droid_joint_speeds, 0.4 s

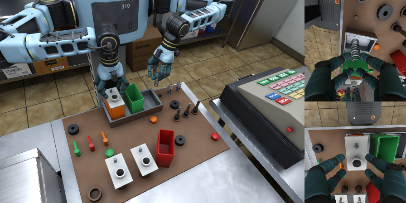R joints 94 46 -85 124 96 -94 -9, 369 -119 180, 1 0 -100, 3 100 0, 42, tips 19 -29 131, 19 29 131, -19 29 131, -19 -29 131. L joints 96 58 -93 137 -87 67 91, 344 80 168, 8 -37 -92, 98 20 0, 16, tips 19 16 131, 19 -16 131, -19 -10 129, -19 10 129. Torso joints 690. Base. Camera 862 -257 703, -55 36 -75, 46 88 9

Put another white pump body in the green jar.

[0.03, -0.15, -0.07, -0.84, -0.08, -0.03, -0.72, 0.63, 0.000, 0.000, 0.000, 0.000, 0.000, 0.000, 0.000, 0.000, 0.000, 0.000, 0.000, 0.000, 0.18, -0.90, 0.13, -0.58, 0.24, 0.08, 0.07, 0.98, 0.000, 0.006, 0.002, 0.000, -0.008, 0.001, 0.000, -0.006, 0.002, 0.000, 0.006, 0.002, -0.001, 0.000, 0.000, 0.000]
